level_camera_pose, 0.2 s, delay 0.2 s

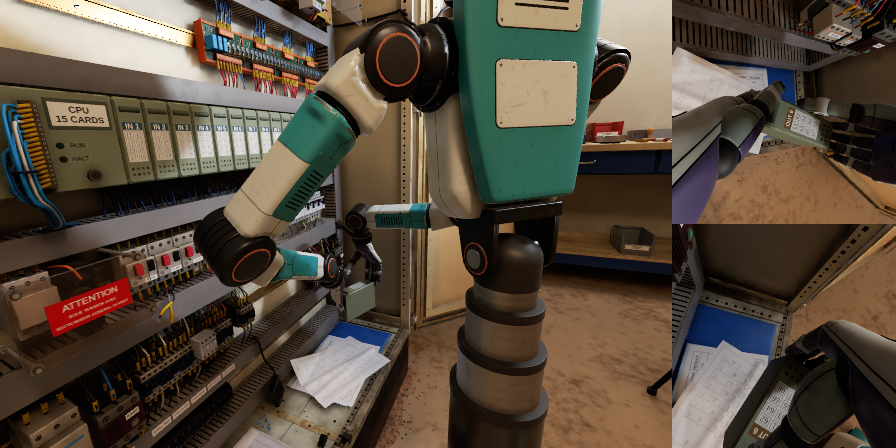R 51 438 976, -38 90 -21, 69 43 58, 93, tips 15 -10 122, 21 103 119, 4 105 123, -12 105 119, -28 102 98. L 49 412 880, 83 26 49, 50 -75 -45, 26, tips 56 -104 74, 27 -141 91, 4 -149 98, -17 -142 92, -40 -120 81. Camera 971, -1 24 97, 100 5 0
R513609494462590479569543558093t500500500i500500500m500500500r500500500l500500500 L512603470583526549550425455026t500500500i500500500m500500500r500500500l500500500

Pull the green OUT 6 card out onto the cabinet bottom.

R511620491460589476568546557084i500488503m500477501r500497501 L514612470584524549548425455011i505525521m500503502l500499500
